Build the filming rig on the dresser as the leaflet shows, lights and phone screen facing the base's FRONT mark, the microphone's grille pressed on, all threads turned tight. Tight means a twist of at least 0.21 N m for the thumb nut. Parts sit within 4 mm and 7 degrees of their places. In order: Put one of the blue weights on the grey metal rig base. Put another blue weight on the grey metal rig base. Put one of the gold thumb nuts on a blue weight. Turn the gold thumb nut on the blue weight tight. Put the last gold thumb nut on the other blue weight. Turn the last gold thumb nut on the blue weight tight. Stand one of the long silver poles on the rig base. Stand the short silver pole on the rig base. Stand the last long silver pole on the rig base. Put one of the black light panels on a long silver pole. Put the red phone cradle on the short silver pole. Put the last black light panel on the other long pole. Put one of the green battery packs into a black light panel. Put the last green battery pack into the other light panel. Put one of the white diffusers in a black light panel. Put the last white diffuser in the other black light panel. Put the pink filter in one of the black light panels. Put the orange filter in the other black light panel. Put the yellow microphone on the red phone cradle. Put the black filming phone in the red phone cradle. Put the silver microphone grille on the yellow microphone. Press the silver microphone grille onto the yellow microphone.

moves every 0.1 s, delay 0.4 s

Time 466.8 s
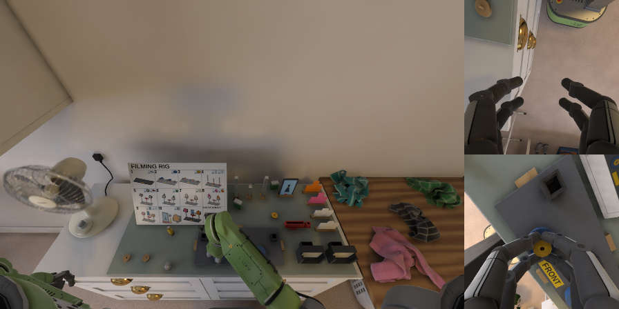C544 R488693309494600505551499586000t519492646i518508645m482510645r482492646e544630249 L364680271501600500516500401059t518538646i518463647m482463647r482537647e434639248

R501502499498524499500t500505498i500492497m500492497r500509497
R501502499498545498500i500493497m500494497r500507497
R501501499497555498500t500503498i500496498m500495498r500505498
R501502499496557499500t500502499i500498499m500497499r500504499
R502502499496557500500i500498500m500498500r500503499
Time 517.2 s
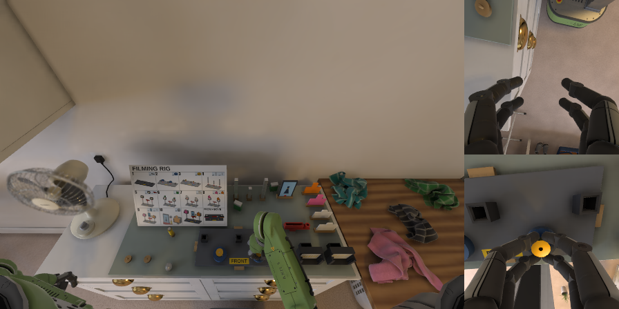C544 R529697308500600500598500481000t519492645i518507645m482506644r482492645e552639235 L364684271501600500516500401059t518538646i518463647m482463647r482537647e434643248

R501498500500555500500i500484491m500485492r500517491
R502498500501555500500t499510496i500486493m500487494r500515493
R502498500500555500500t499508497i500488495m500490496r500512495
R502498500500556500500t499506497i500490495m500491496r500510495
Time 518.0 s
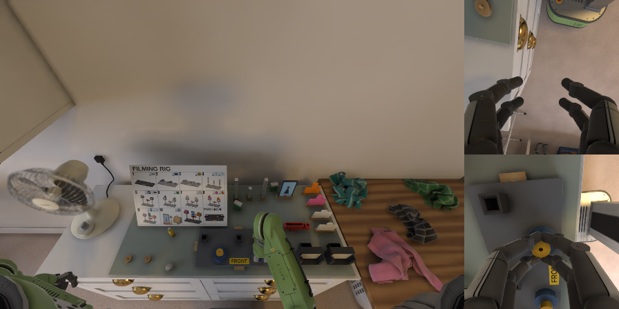C544 R529697308500600500463500407000t519495645i518505645m482505644r482494645e553643236 L364684271501600500516500401059t518538646i518463647m482463647r482537647e434643248

R502499499500555500500t499500500i500499499m500499500r500501500
R502499499500555500500t499499500i500499500m500499500r500499500
R502499499500556500500i500499500m500500501
R502499499500556500500i500501500r500499500
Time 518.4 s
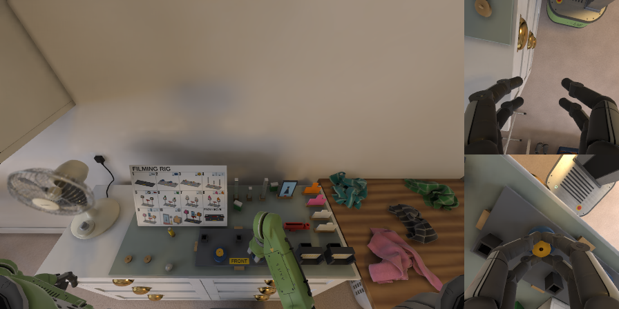C544 R529697309500600500411500455000t519494645i518506646m482507645r482494645e552645236 L364684271501600500516500401059t518538646i518463647m482463647r482537647e434643248

R502500499500555500500t500499501
R502500499500555500500r500499501
R502500499500555501500m500500499
R502500499501555501500
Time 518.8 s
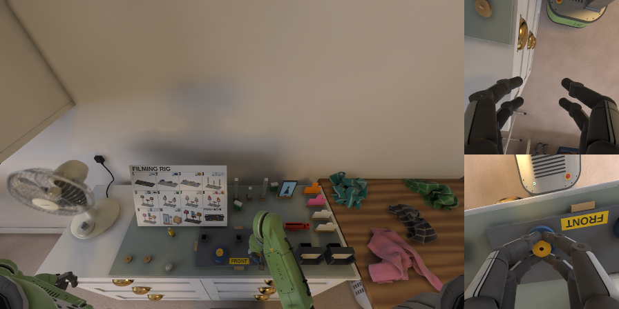C544 R529697309500600500407500537000t519493646i518507646m482508646r482493645e552647236 L364684271501600500516500401059t518538646i518463647m482463647r482537647e434643248

R502500499500555500500t499498500i500501500m500501500r500498500
R502500499500555500500t499495500i500504500m500504500r500495500
R502500499500543500500t499491501i500508501m500508501r500491501
R502500500500521500500t500491501i500509501m500509501r500491501
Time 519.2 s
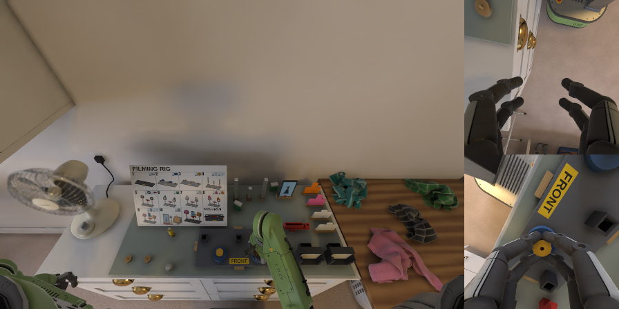C544 R529697309500600500465500593000t519492646i518508646m482508646r482492646e552648236 L364684271501600500516500401059t518538646i518463647m482463647r482537647e434643248

Rt500494500i500509501m500507501
hold
Ri500502500
R500499499500487500500
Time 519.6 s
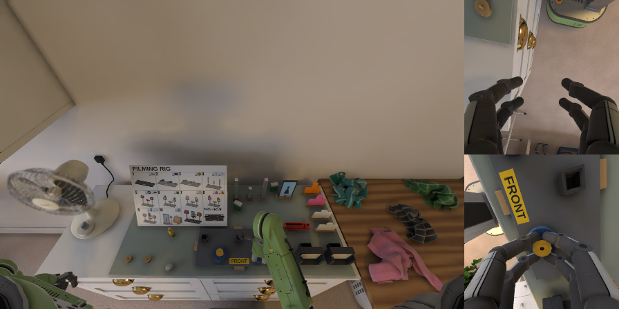C544 R529697309500600500532500595011t518486647i518512646m482513646r482487646e552649237 L364684271501600500516500401059t518538646i518463647m482463647r482537647e434643248

R500499499500465500500i500499500
R500500499500450500500
R501500499500445500500
R501499499500444500500
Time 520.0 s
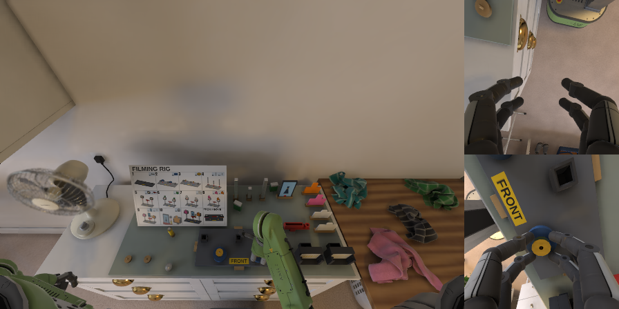C544 R529697309500600500526500596021t518482647i518519647m482518647r482482647e552649237 L364684271501600500516500401059t518538646i518463647m482463647r482537647e434643248

R501499499500444500500
R500500499500444500500
R501500499500445500500
R501499500500445500500
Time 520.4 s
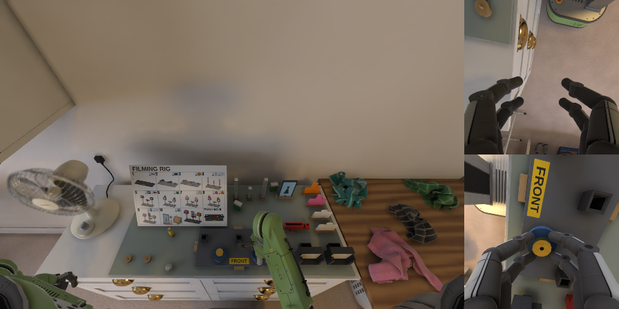C544 R529697308500600500459500591021t518482647i518518647m482518647r482482647e552648236 L364684271501600500516500401059t518538646i518463647m482463647r482537647e434643248

R501500499500444500500
R500500499500444500500
R501500499500444500500
R501499500500445500500
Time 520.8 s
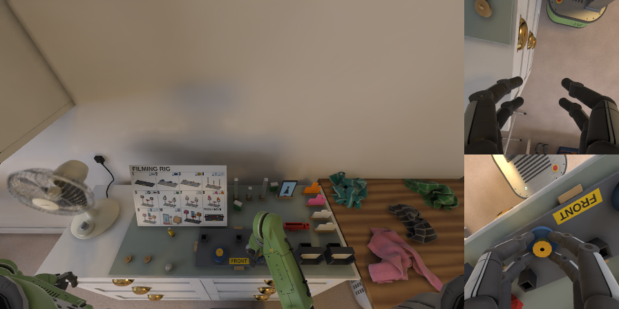C544 R529697309500600500405500530020t518482647i518518647m482518647r482482647e552647236 L364684271501600500516500401059t518538646i518463647m482463647r482537647e434643248

R501500500500445500500
R500500499501444500500
R501499499501444500500
R501499499500445500500
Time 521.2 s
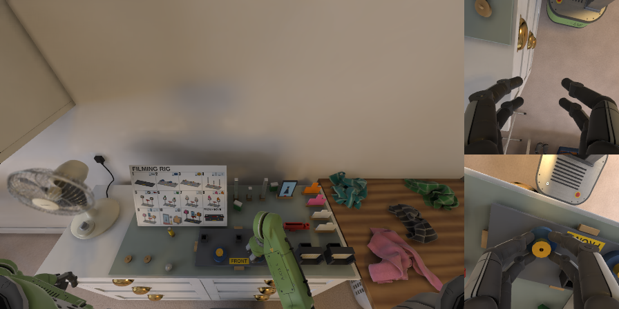C544 R529697309500600500420500440020t518482647i518518647m482518647r482482647e552645236 L364684271501600500516500401059t518538646i518463647m482463647r482537647e434643248

R501500500500445500500
R501500499500444500500
R501500499500444500500
R501500499501445500500
